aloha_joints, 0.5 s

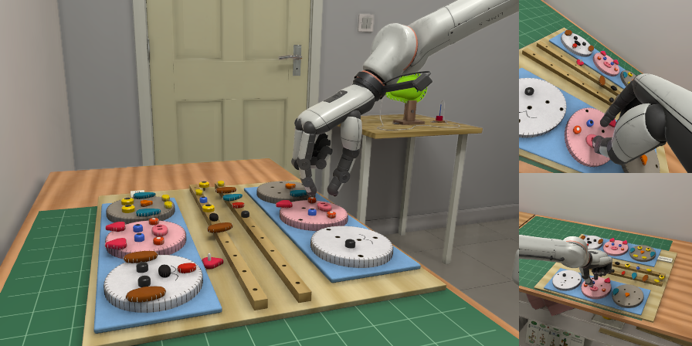R joints 35 -1 120 31 36 -68, 551 -222 81, 7 1 -100, 99 -9 7, 9, tips 21 45 176, 22 88 178, 9 62 105, -14 57 93, -30 56 85. Torso joints 270. Base. Camera 909 497 321, -30 -92 -26, -95 31 1
[0.607, -0.016, 2.087, 0.545, 0.635, -1.192, 0.06, 0.021, 0.045, 0.176, 0.022, 0.088, 0.178, 0.009, 0.062, 0.105, -0.014, 0.057, 0.093, -0.030, 0.056, 0.085, 0.270, 0.000, 0.000, 0.000]

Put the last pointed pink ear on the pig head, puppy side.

[0.475, 0.029, 2.037, 0.315, 0.477, -0.481, 0.03, 0.022, 0.050, 0.175, 0.023, 0.082, 0.177, 0.009, 0.062, 0.104, -0.014, 0.057, 0.092, -0.030, 0.056, 0.084, 0.270, 0.000, 0.000, 0.000]
